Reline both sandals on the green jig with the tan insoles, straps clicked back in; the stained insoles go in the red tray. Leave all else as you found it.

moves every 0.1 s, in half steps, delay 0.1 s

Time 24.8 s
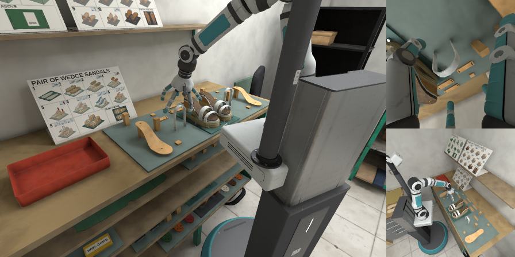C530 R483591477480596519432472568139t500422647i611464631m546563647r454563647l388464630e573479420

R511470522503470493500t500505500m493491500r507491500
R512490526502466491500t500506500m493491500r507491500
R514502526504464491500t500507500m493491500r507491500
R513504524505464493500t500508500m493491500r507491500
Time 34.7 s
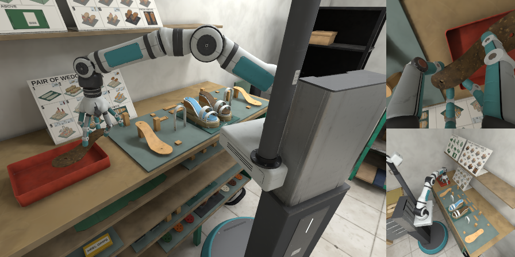C530 R406605418494600495411497545047t500467647i589471645m520526646r482523646l410471645e511520417

R455518434495526507500
R468510454497518507500
R485502477499510504500
R496500493
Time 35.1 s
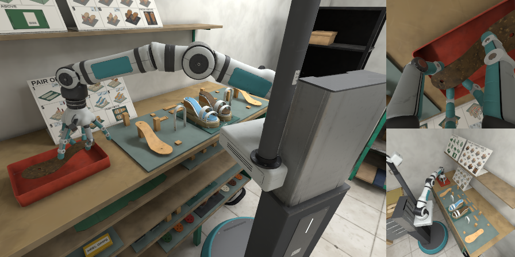C530 R396609405490599495420495560047t500467647i589471645m520526646r482523646l410471645e505532411

hold
hold
R504516499
R504538499
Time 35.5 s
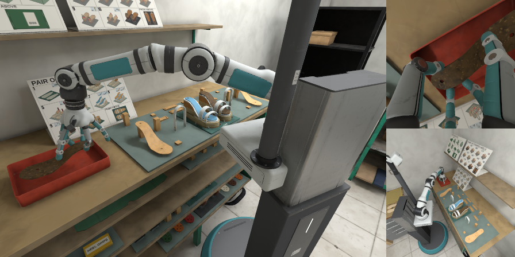C530 R396611405489599495420494560047t500467647i589471645m520526646r482523646l410471645e504534411

R504552501
R502552502
R504542499
R504530499
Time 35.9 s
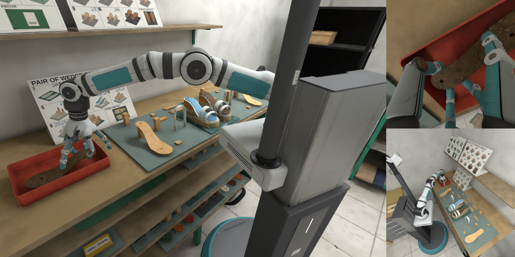C530 R396622405489599495420495560047t500467647i589471645m520526646r482523646l410471645e503537411

R504514499
hold
hold
hold
hold
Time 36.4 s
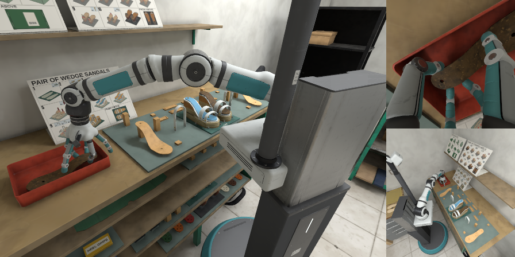C530 R396624405489599495420495560048t500466647i589471645m520526646r482524646l410471645e503538411

Rt500507498m500495499r500495499
Rt500499500m500499500r500499500
Rm500501500r500501500
Rm501501500r499501500
Rt500500499
Rm501501500r498501500
Rt500495500i502500499m503504500r496504500l498500499
